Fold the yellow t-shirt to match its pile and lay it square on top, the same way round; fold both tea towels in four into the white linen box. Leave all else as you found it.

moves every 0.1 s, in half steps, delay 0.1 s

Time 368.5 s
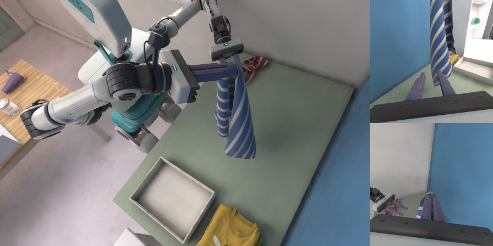C559 R508607344585541533536500407002e380607323 L516677388518537409402500481040e490665522

hold
hold
hold
hold
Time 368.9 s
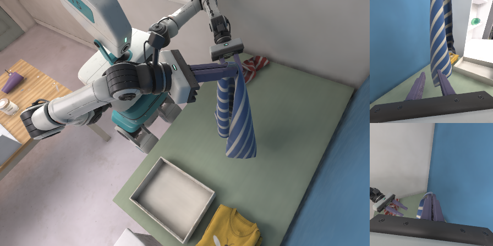C559 R508607344585541533536500407002e380607323 L516677388518537409402500481040e490665522

hold
hold
hold
hold
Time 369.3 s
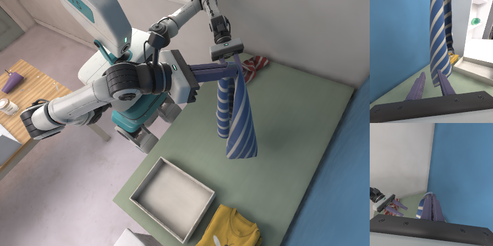C559 R508607344585541533536500407002e380607323 L516677388518537409402500481040e490665522

hold
hold
hold
hold
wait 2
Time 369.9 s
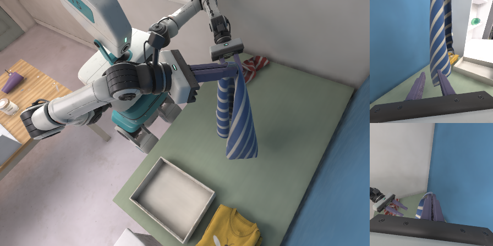C559 R508607344585541533536500407002e380607323 L516677388518537409402500481040e490665522

hold
hold
hold
hold
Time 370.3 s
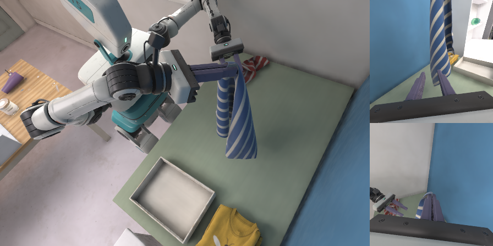C559 R508607344585541533536500407002e380607323 L516677388518537409402500481040e490665522

hold
hold
hold
hold
